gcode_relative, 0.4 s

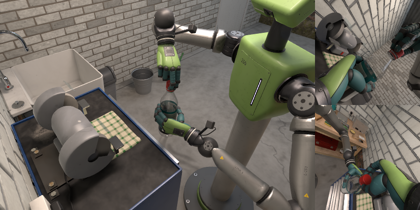R 447 -7 282, 7 7 -100, 10 99 8, 26, tips 13 24 124, 23 65 125, 7 64 125, -10 43 56, -22 42 51. L 454 -18 163, -5 -99 9, -99 4 -16, 51, tips 14 -12 124, 20 -80 125, 4 -76 125, -13 -75 122, -28 -88 109. Camera 668 558 728, -21 -71 -67, -96 29 0

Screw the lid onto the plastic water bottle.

T1 G91 G1 X-0.1 Y0.0 Z-0.4 A1.3 B3.8 C-40.0 S11.1
T1 M100 (thumb) 1.7 0.1 0.0
T2 G91 G1 X3.3 Y0.1 Z1.3 A-1.3 B-1.0 C15.5 S36.2
